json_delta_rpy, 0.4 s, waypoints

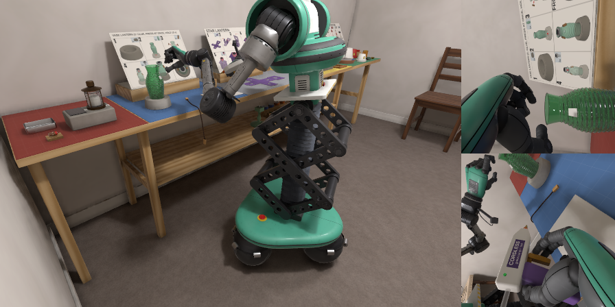R 421 -248 889, -71 70 -4, 64 62 -45, 50, tips 15 14 125, 24 79 125, 6 79 126, -10 41 62, -22 39 56. L 610 125 951, 79 48 -38, -61 69 -40, 22, tips 16 -21 106, 17 -73 107, 6 -44 74, -10 -40 66, -21 -39 60. Base. Camera -217 1035 1151, 41 -77 -49, -88 -47 0

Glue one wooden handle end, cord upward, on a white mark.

{"right": {"position": {"x": 0.0, "y": -0.1, "z": 0.3}, "grip": 0.35, "thumb": {"thumb_x": 0.3, "thumb_y": 6.2, "thumb_z": -0.5}, "index": {"index_x": 0.5, "index_y": -3.4, "index_z": -0.3}, "middle": {"middle_x": 0.2, "middle_y": -3.9, "middle_z": -1.1}, "ring": {"ring_x": -0.1, "ring_y": 0.1, "ring_z": 0.0}, "little": {"little_x": 0.3, "little_y": 0.0, "little_z": 0.1}}, "left": {"position": {"x": -6.0, "y": -1.6, "z": 28.5}, "rotation": {"roll": -17.0, "pitch": 9.3, "yaw": 16.2}, "thumb": {"thumb_x": -0.1, "thumb_y": 0.1, "thumb_z": 0.0}, "index": {"index_x": -0.4, "index_y": 0.8, "index_z": 0.4}, "middle": {"middle_x": 0.0, "middle_y": -0.1, "middle_z": -0.8}, "ring": {"ring_x": -0.1, "ring_y": 0.0, "ring_z": -0.2}, "little": {"little_x": 0.2, "little_y": -0.1, "little_z": 0.0}}}
